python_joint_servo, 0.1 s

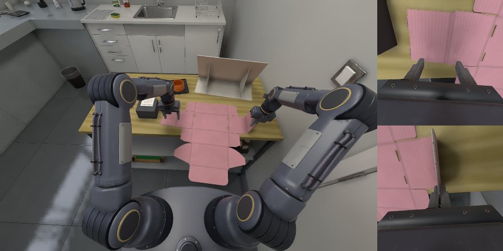R joints 23 40 2 81 -13 54 -7, 516 -365 68, 2 17 -98, -13 -98 -18, 2. L joints -15 56 -8 73 -13 54 11, 575 98 63, 0 -5 -100, -13 -99 5, 70. Torso joints 553. Base. Head 0 54. Camera 47 -1 716, 58 0 -81, 0 -100 0
right.servo_j([0.408, 0.704, 0.041, 1.421, -0.224, 0.943, -0.128])
right.gripper.move(0.002)
left.servo_j([-0.265, 0.984, -0.144, 1.281, -0.220, 0.951, 0.188])
left.gripper.move(0.070)
torso.move(0.553)
base.move(0.000, 0.000, 0.000)
head.move(-0.001, 0.949)

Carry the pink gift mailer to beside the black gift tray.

right.servo_j([0.407, 0.705, 0.040, 1.421, -0.226, 0.941, -0.125])
right.gripper.move(0.000)
left.servo_j([-0.183, 0.975, -0.141, 1.283, -0.222, 0.935, 0.109])
head.move(-0.002, 0.947)
